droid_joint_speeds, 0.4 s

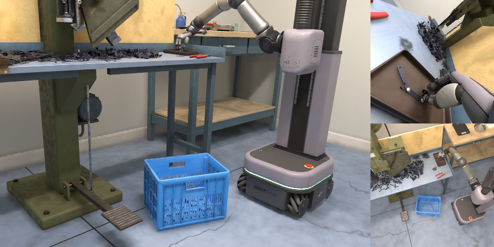R joints 152 28 -80 88 -103 61 73, 293 -616 783, 10 -10 -99, 96 -24 12, 0, tips 13 33 105, 20 44 105, 6 44 105, -9 34 55. Torso joints 485. Camera 1643 817 903, -68 -68 -28, -72 69 4

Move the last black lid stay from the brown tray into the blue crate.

[0.24, -0.01, 0.07, -0.02, -0.28, -0.15, 0.13, 1.00, 0.002, 0.015, -0.006, 0.000, -0.005, 0.000, -0.002, -0.006, -0.004, 0.000, 0.000, -0.008, -0.001]
